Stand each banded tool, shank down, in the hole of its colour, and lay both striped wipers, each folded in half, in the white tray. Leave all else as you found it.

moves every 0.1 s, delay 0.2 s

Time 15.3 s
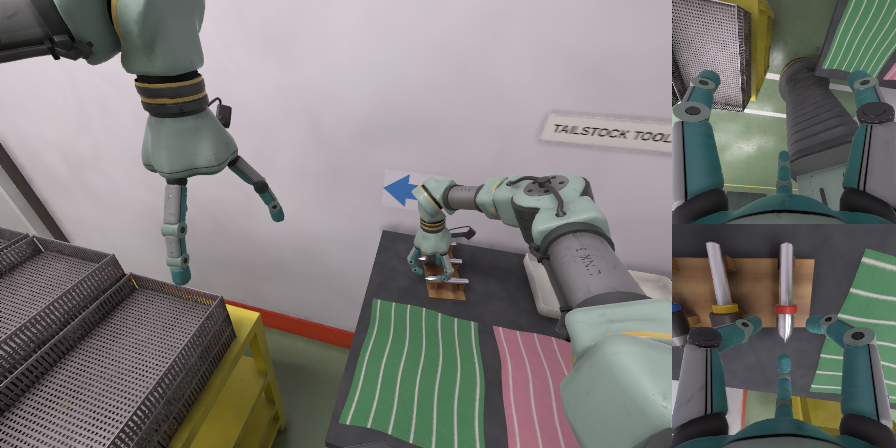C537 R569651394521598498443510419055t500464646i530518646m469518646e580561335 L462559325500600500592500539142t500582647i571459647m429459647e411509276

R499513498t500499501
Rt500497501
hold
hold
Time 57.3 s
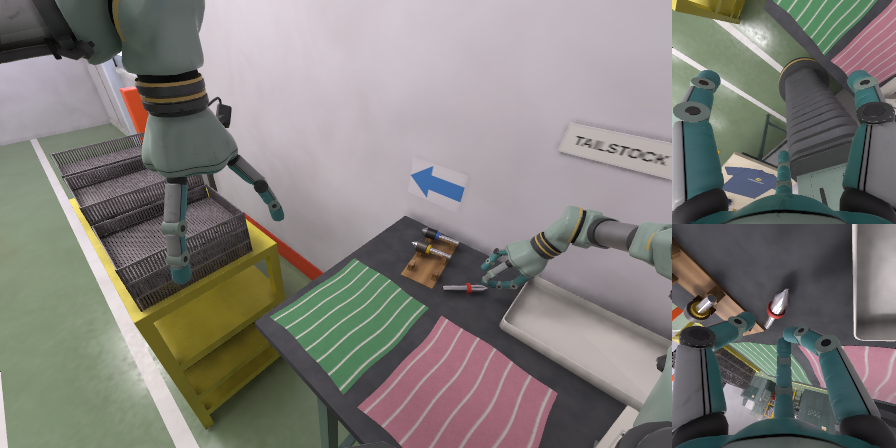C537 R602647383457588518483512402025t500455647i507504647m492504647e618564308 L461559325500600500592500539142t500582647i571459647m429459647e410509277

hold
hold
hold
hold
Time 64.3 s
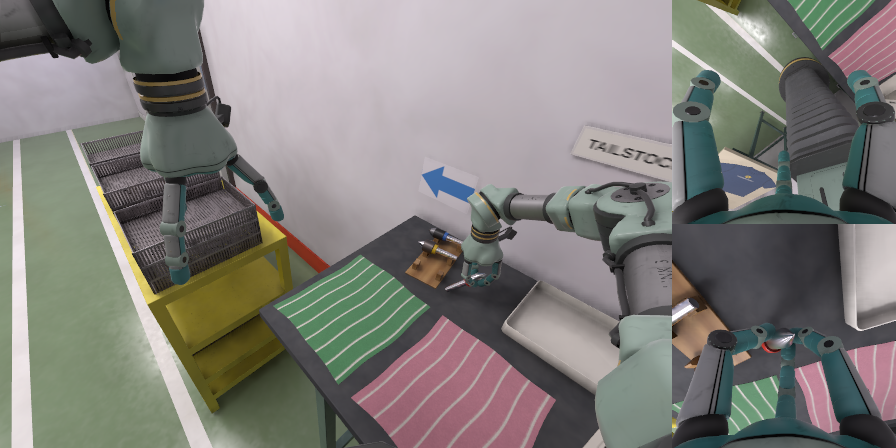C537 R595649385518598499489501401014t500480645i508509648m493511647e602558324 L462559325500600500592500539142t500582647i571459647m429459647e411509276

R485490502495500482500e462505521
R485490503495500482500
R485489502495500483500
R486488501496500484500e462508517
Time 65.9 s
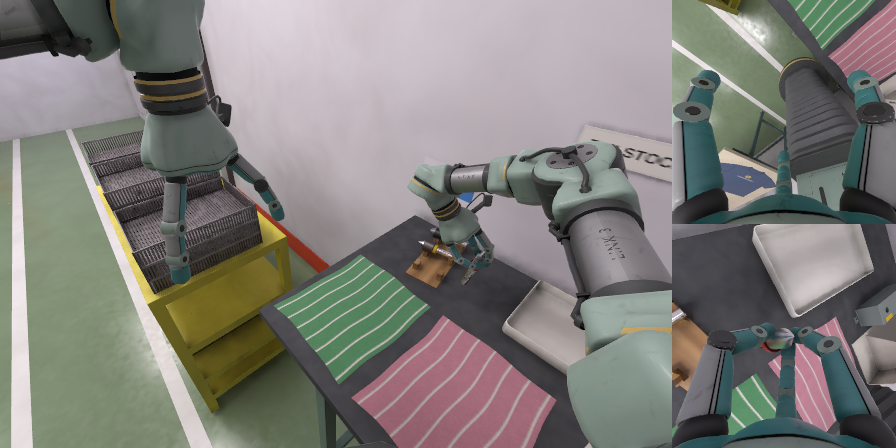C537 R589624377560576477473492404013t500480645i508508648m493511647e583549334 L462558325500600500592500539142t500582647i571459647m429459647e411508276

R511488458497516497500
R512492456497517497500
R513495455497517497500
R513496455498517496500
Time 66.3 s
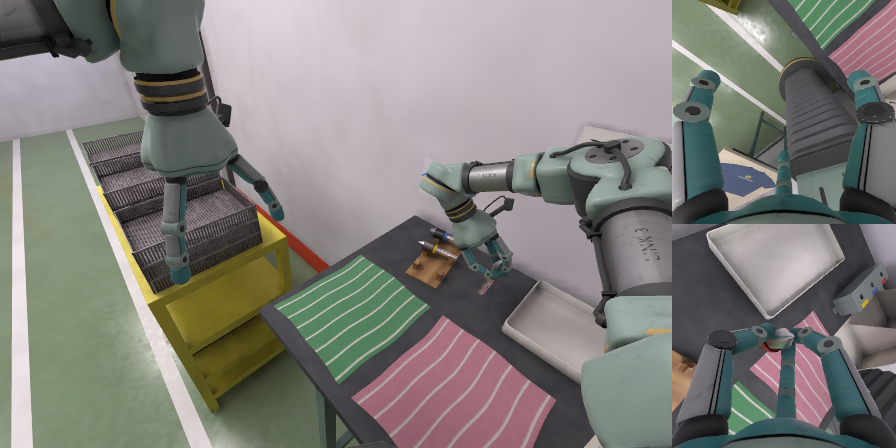C537 R592619364558574465458491410013t500480645i508508648m493511647e591546330 L462558325500600500592500539142t500582647i571459647m429459647e411509276

R513496456497516496500
R512496458498515497500
R509496464498513497500
R507497471498511498500
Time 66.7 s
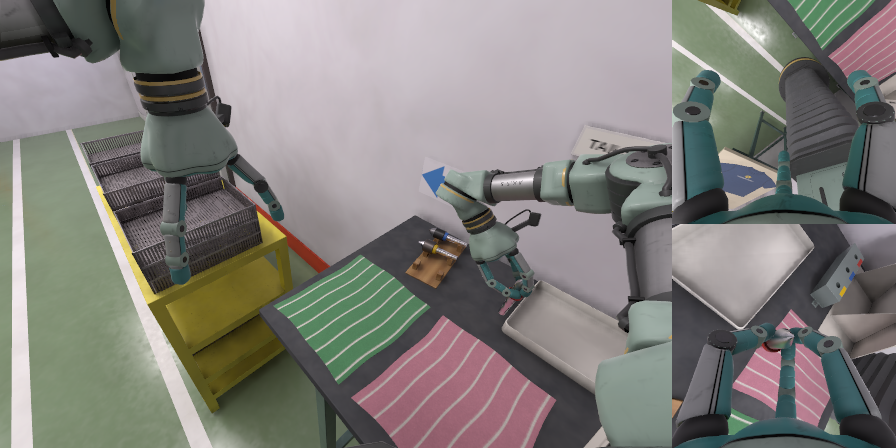C537 R597619349553570453441491420013t500480645i508508648m493511647e600545325 L462558325500600500592500539142t500582647i571459647m429459647e411509276

R504497481
hold
hold
hold
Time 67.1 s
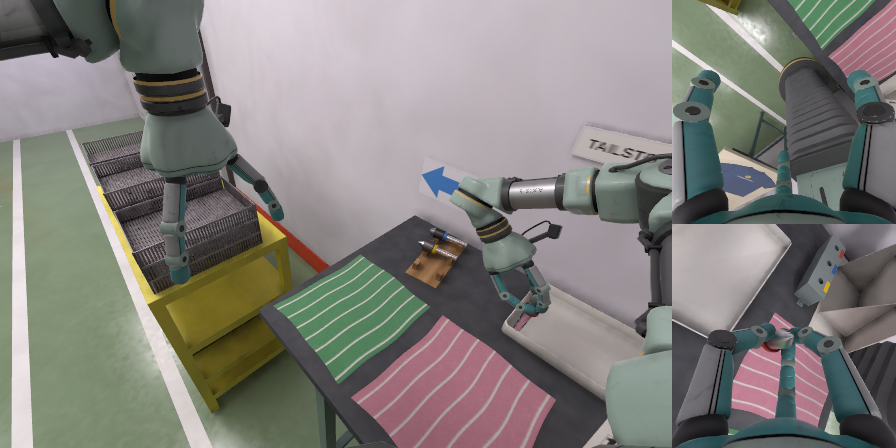C537 R599618340549569446432491427013t500480645i508508648m493511647e606546320 L462558325500600500592500539142t500582647i571459647m429459647e411509276

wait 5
R500498499
hold
hold
R499498498
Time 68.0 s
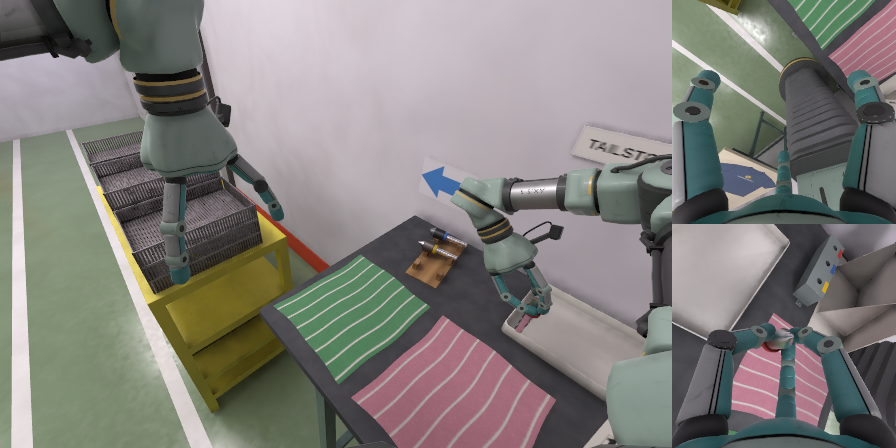C537 R599618340548568445432490427013t500480645i508508648m493511647e606546320 L462558325500600500592500539142t500582647i571459647m429459647e411509276

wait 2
B498501495
B494503482
B488505464
B482508448
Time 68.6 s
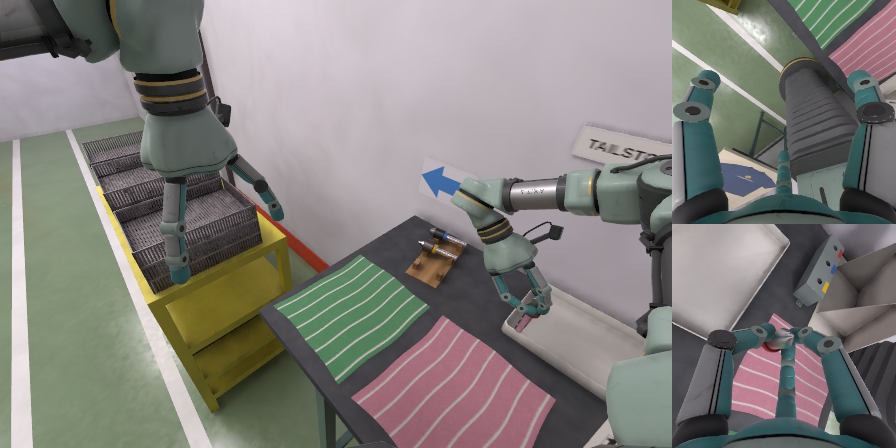C537 R599618340549568445432490427013t500480645i508508648m493511647e606546320 L462558325500600500592500539142t500582647i571459647m429459647e411509276

B478510438
B477510435
B479509441
B484507453
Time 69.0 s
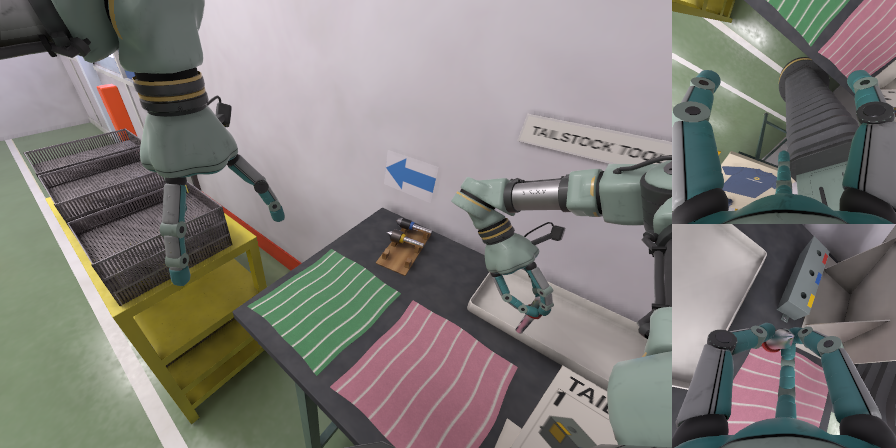C537 R599619339549568445432490427013t500480645i508508648m493511647e607546318 L462558324500600500592500539142t500582647i571459647m429459647e411508275

B490504470
R496499504500500499500 B496501485
B497498484
B494495469
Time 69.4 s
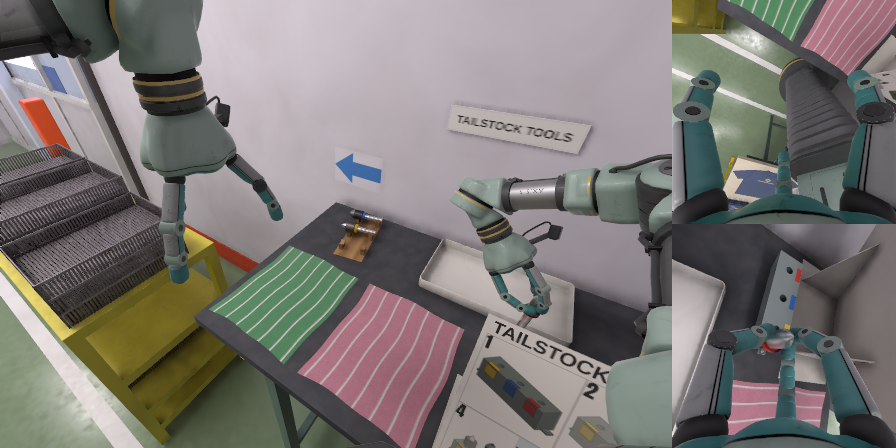C537 R598618341548569446432490427013t500480645i508508648m493511647e605546322 L461558326500600500592500539142t500582647i571459647m429459647e410509279

R503498496 B489493451
B486491440
B485491436
B487491440
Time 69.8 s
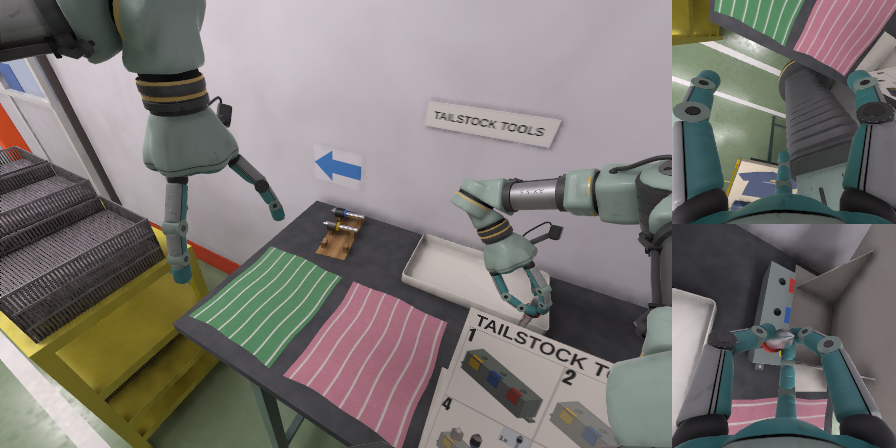C537 R600618340549568445432491427013t500480645i508508648m493511647e609546318 L463559325501600499592500539142t500582647i571459647m429459647e414508275

B489493450
B493495467
B497498485
hold
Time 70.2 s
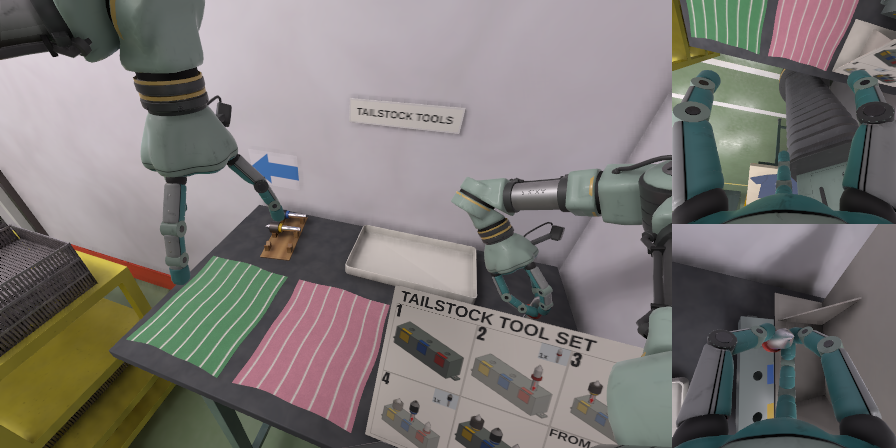C537 R598619340548569446432491428013t500480645i508508648m493511647e604546321 L461558325499600500592501539142t500582647i571459647m429459647e408509277

hold
hold
hold
hold
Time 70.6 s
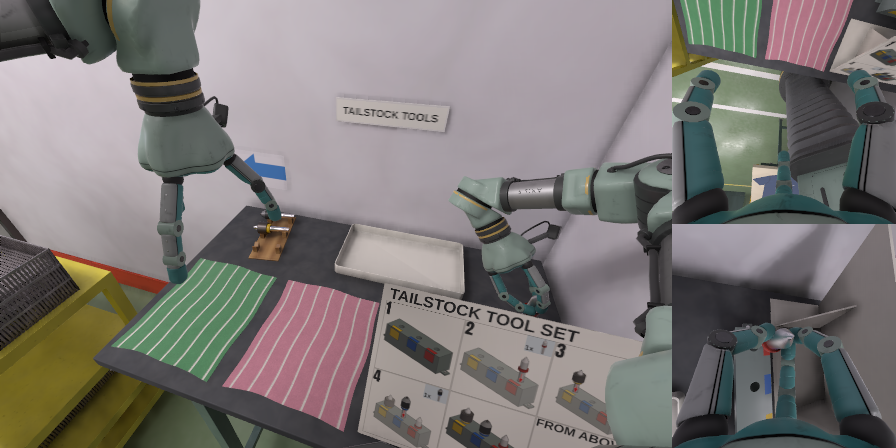C537 R599618340549568445432491427013t500480645i508508648m493511647e606546320 L461559325500600500592500539142t500582647i571459647m429459647e411509276

hold
hold
hold
R497498500 L498499498
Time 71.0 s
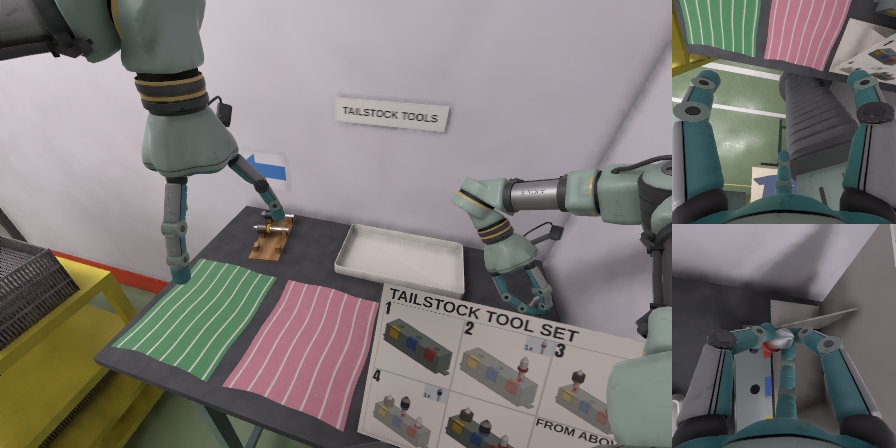C537 R599619340549568446432491427013t500480645i508508648m493511647e606546320 L462558325500600500592500539142t500582647i571459647m429459647e410509277

R497501500499500499500
R496506503498500499500
R494511504497500498500
R494512505497500498500
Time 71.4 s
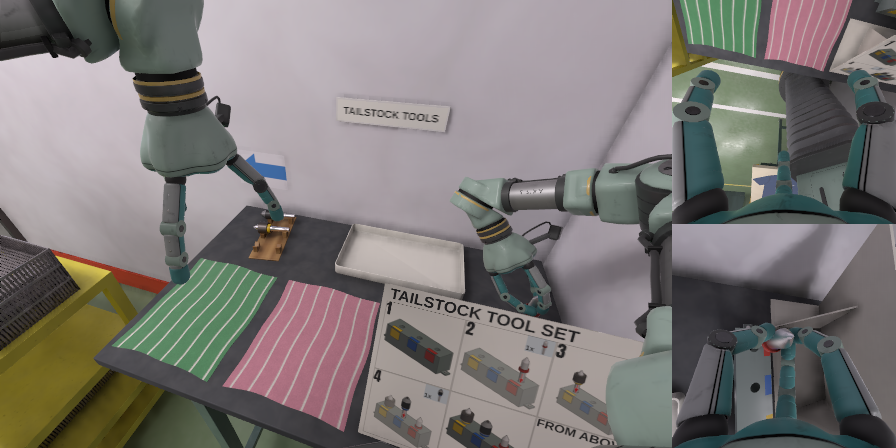C537 R599619340549568445432491428013t500480645i508508648m493511647e606546320 L462558325500600500592500539142t500582647i571459647m429459647e411509276

R494510503
R497505501499500499500
hold
hold
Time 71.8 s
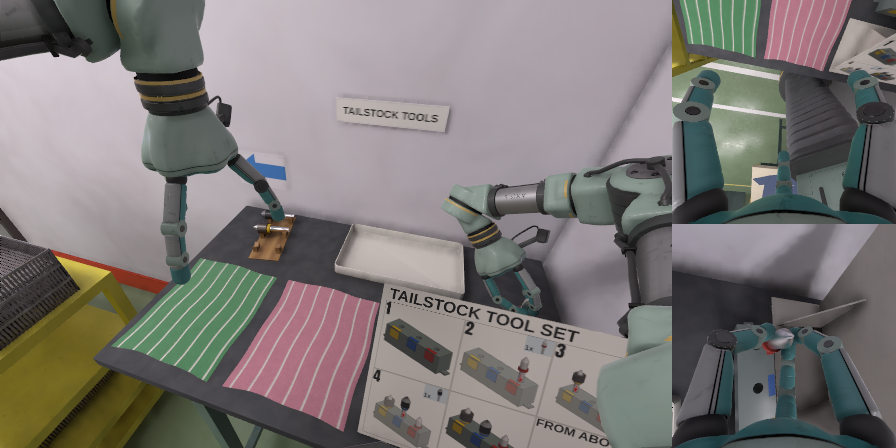C537 R597623342550565443432489428013t500480645i508508648m493511647e601549324 L462558325500600500592500539142t500582647i571459647m429459647e411509276

hold
hold
R499497499
hold
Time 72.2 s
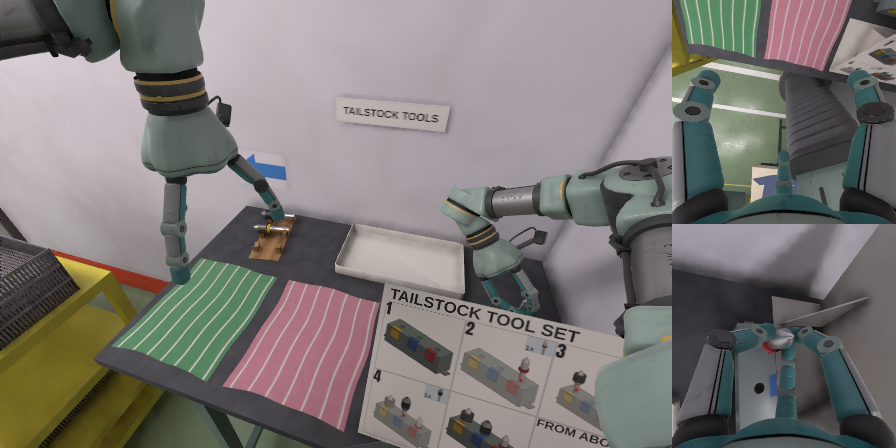C537 R597624342550565443431490428013t500480645i508508648m493511647e601549324 L462558325500600500592500539142t500582647i571459647m429459647e411509276

hold
hold
hold
R499499498
R499500498
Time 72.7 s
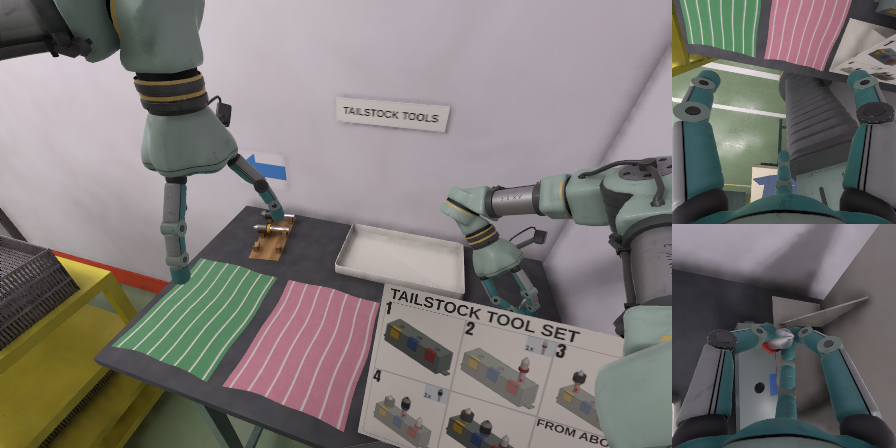C537 R597623342550565443431490428013t500480645i508508648m493511647e601549324 L462558325500600500592500539142t500582647i571459647m429459647e411509276

R499502499
R499503499499500499500
R499504499
R499505498
R499505498
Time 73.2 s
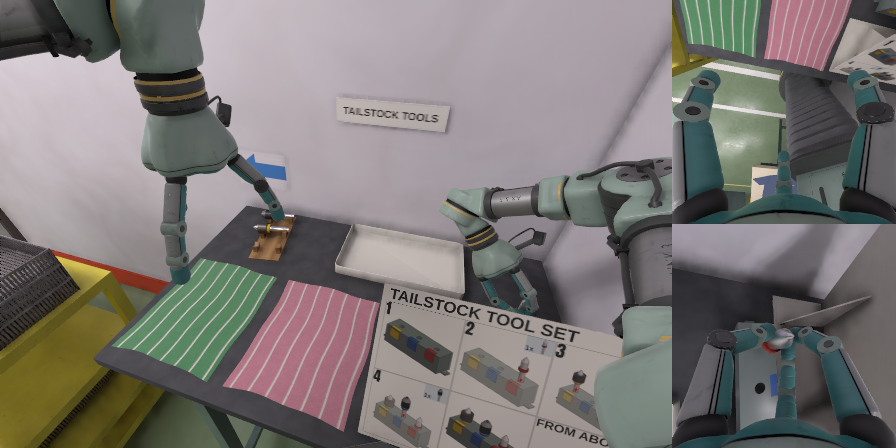C537 R597625343550564443431489428013t500480645i508508648m493511647e600550325 L462558325500600500592500539142t500582647i571459647m429459647e411509276

R499505498
hold
hold
R499499499 L499499498
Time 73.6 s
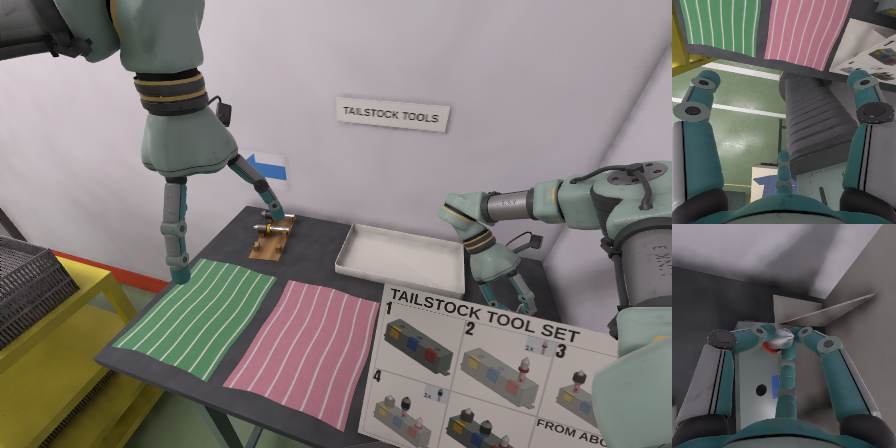C537 R597627342551564442431489428013t500480645i508508648m493511647e599552326 L462558325500600500592500539142t500582647i571459647m429459647e411509276

hold
hold
hold
R500501498
R500505499
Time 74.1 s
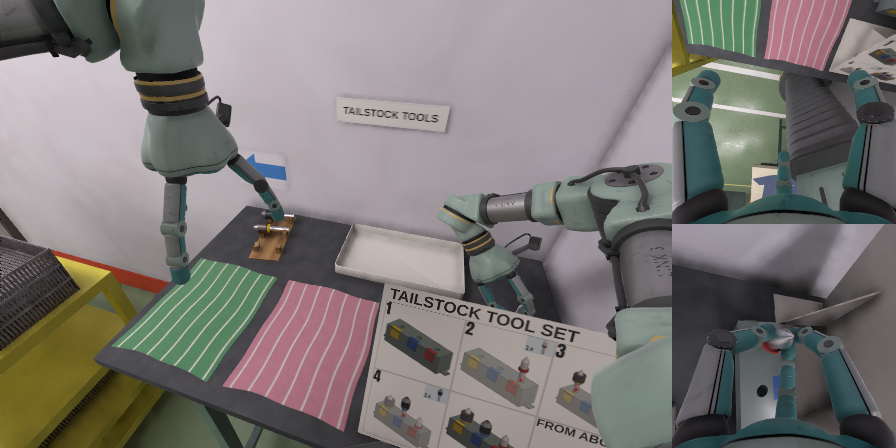C537 R597628343551564442431489428013t500480645i508508648m493511647e599552326 L462558325500600500592500539142t500582647i571459647m429459647e411509276

R500510499
R499514499
R499517499
R499518498
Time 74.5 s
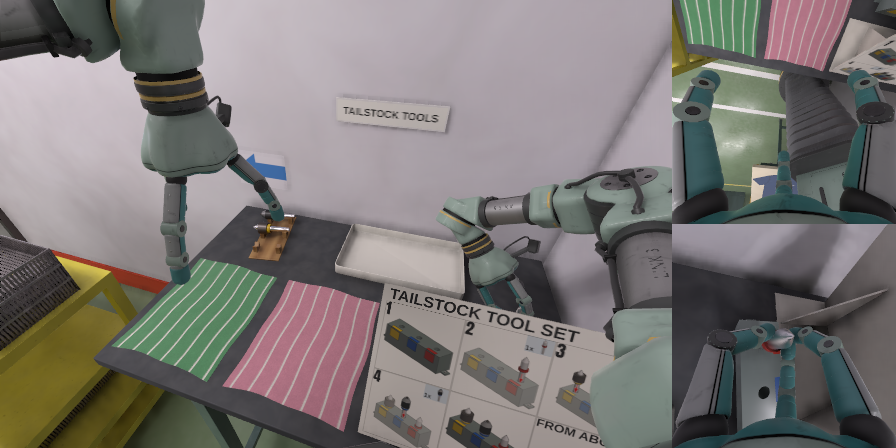C537 R597630343551564442431489428013t500480645i508508648m493511647e599553326 L462558325500600500592500539142t500582647i571459647m429459647e411509276

R499517498
R499515498
R500512498
R500509498
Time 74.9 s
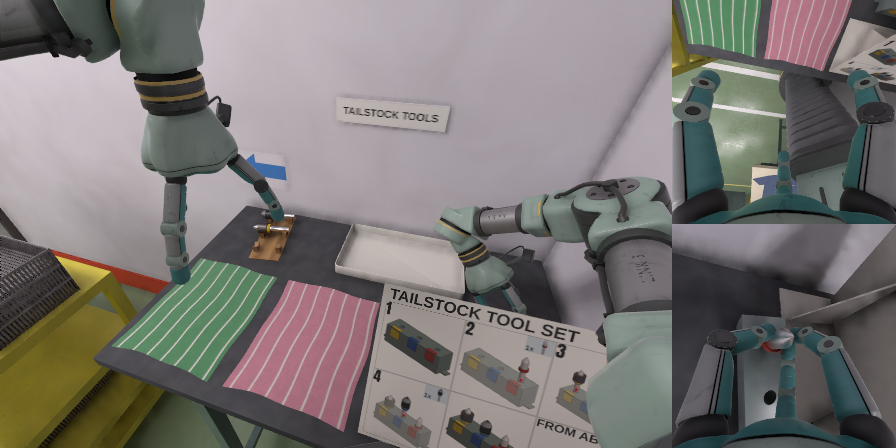C537 R597637343551563442431489428013t500480645i508508648m493511647e597558327 L462558325500600500592500539142t500582647i571459647m429459647e411509276

R499506499
R499504499
hold
hold
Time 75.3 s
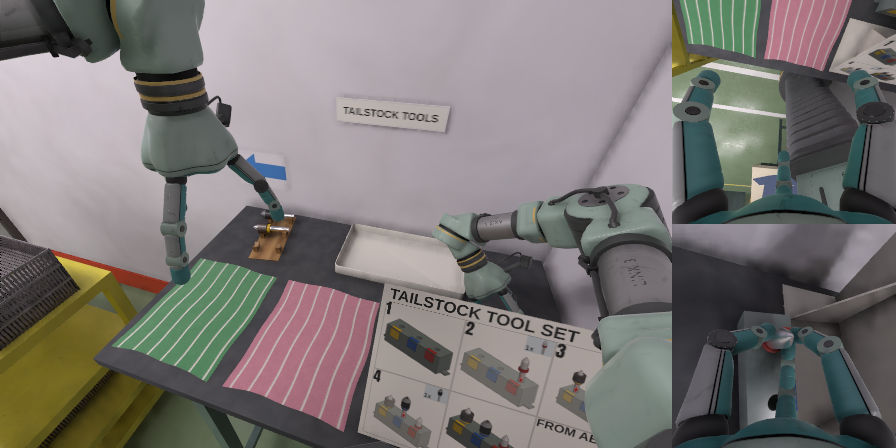C537 R597641343551564442431489428013t500480645i508508648m493511647e596561327 L462558325500600500592500539142t500582647i571459647m429459647e411509276

hold
hold
Rt500506496i499493498m501490499
Rt500486500i498490497m501484498
Rt500487499i497486495m504483497
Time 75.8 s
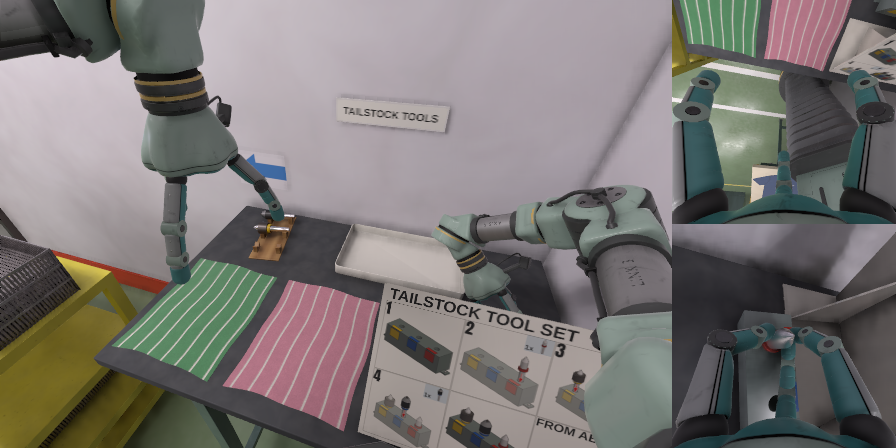C537 R597641343551564442431490428013t500480645i508509648m493511647e596561328 L462558325500600500592500539142t500582647i571459647m429459647e411509277

Rt500487498i494484493m505482495
Rt500484500i491487493m504483494
Rt500491501i488490492m502484493
Rt500497502i485494492m498487495
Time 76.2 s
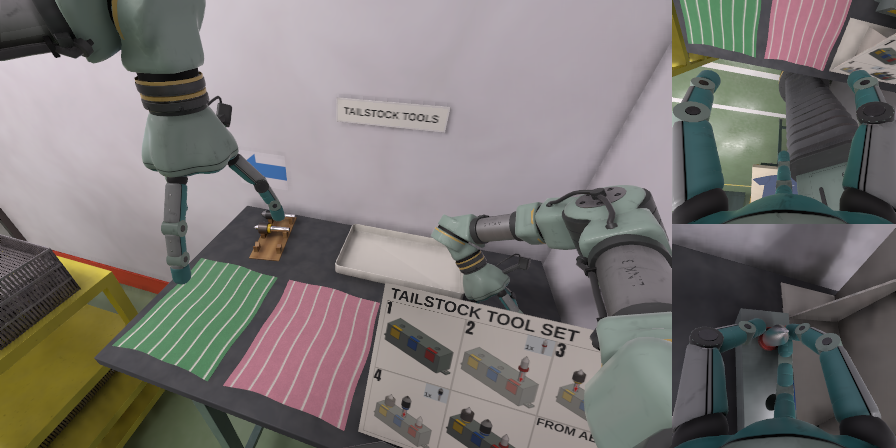C537 R597641342551563442431489428018t500467644i510502647m495505648e597561328 L462558325500600500592500539142t500582647i571459647m429459647e412509277

hold
R502499504
hold
hold
